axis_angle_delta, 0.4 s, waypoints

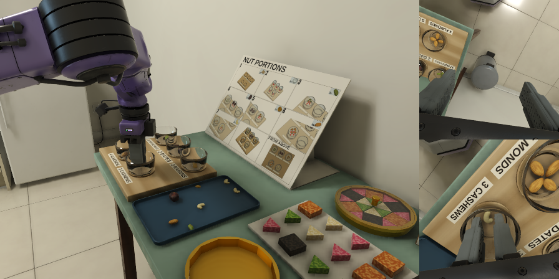R 475 -171 45, 0 0 -100, 73 68 0, 18. L 492 109 303, 0 0 -100, 0 100 0, 94. Base. Camera 138 -781 413, 63 66 -41, 73 -68 3

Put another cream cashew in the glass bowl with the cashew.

right position: 0.4 -3.1 4.9; rotation: 0.00 -0.04 1.00 3.7
left position: 0.0 0.0 0.0
base: 0.0 0.0 0.0
